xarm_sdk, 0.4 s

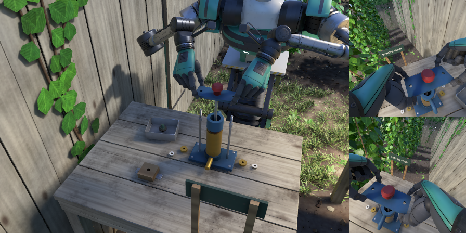R 499 -119 300, -1 40 -92, 100 2 0, 35, tips 15 11 125, 15 78 125, 6 45 62, -10 43 56, -22 42 51. L 497 3 300, 1 -40 -92, -100 -2 0, 34, tips 16 -13 124, 16 -80 125, 6 -45 63, -11 -43 56, -22 -42 51. Base. Camera 1278 115 833, -72 -30 -62, -36 93 -3
right.set_servo_cartesian([499.1, -118.9, 299.9, 179.9, -23.5, 91.5])
right.set_gripper_position(311)
right.move_thumb(15.2, 11.5, 124.5)
right.move_index(14.9, 78.4, 125.3)
right.move_middle(6.1, 44.7, 62.4)
right.move_ring(-10.3, 43.1, 56.1)
right.move_little(-21.8, 41.6, 51.4)
left.set_servo_cartesian([497.1, 3.0, 300.2, -179.9, -23.8, -88.7])
left.set_gripper_position(304)
left.move_thumb(15.9, -13.2, 124.4)
left.move_index(15.9, -80.3, 125.5)
left.move_middle(6.1, -44.8, 62.6)
left.move_ring(-10.5, -42.5, 55.8)
left.move_little(-22.0, -41.6, 51.0)
base.move(0.0, 0.0, 0.0)

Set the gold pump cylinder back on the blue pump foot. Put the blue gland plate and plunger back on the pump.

right.set_servo_cartesian([499.2, -119.2, 260.2, 179.9, -23.5, 91.5])
right.set_gripper_position(179)
right.move_thumb(14.7, 34.3, 120.7)
right.move_index(17.5, 55.7, 121.3)
right.move_middle(6.1, 44.7, 62.3)
right.move_ring(-10.7, 42.7, 55.5)
right.move_little(-21.4, 41.5, 51.4)
left.set_servo_cartesian([497.0, 3.5, 260.5, -180.0, -23.8, -88.5])
left.set_gripper_position(170)
left.move_thumb(16.4, -35.9, 120.2)
left.move_index(17.4, -57.5, 121.4)
left.move_middle(6.1, -44.8, 62.5)
left.move_ring(-10.8, -42.8, 55.4)
left.move_little(-21.2, -40.8, 51.8)
base.move(-0.1, 0.0, 0.0)
